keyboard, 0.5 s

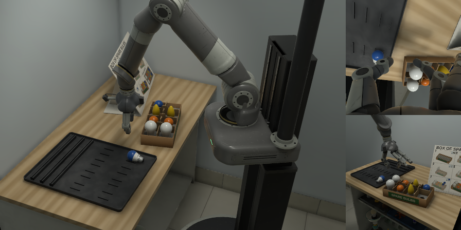R -159 1026 1453, 1 99 15, 10 -15 98, 51, tips 0 -38 176, 30 125 156, 0 36 178, -30 124 158. Base. Camera 1160, 1 56 83, 100 -3 0

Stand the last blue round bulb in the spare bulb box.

> a4 f27 s86 i1 e8 l11 x1
